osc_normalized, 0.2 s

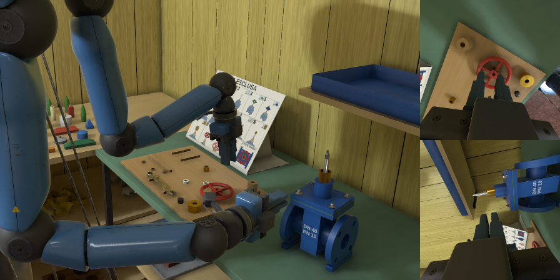R 521 -16 1002, 68 73 0, 0 0 -100, 7. L 421 366 926, 11 1 -99, -61 -79 -8, 21. Base. Camera 373 -938 1497, 0 93 -37, 100 1 2

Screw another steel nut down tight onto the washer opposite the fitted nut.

[0.000, 0.000, 0.000, 0.000, 0.000, 0.000, 0.82, -0.262, 0.229, -0.078, -0.021, 0.055, 0.187, 0.55, 0.000, 0.000, 0.000]
